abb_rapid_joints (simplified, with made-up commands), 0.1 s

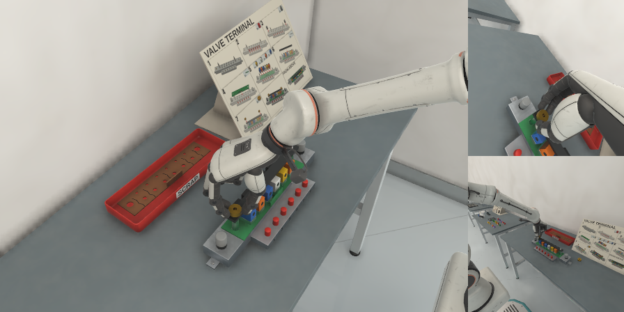R joints -1 10 113 27 31 -61, 636 91 930, 0 0 -100, 89 45 0, 23, tips 21 43 177, 34 87 178, 9 87 178, -14 57 94, -30 55 84. Torso joints 449. Base. Camera 306 631 1695, 38 -61 -69, -86 -51 -1
MoveAbsJ [-1.3,9.8,113.1,27.2,31.2,-60.5], v10, fine, tool0;
g_MoveTo 23.0;
Set_thumb [21.3,43.1,176.7];
Set_index [34.2,87.5,178.4];
Set_middle [8.8,87.3,178.4];
Set_ring [-13.8,57.0,93.8];
Set_little [-30.5,55.2,84.5];
Set_torso [449.2];
Set_base [0.0,0.0,0.0];

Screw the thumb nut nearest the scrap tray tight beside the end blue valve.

g_MoveTo 5.8;
Set_thumb [22.7,59.1,171.8];
Set_index [32.7,78.6,175.6];
Set_middle [8.8,79.4,174.6];
Set_ring [-13.7,57.0,90.8];
Set_little [-29.5,55.7,82.0];
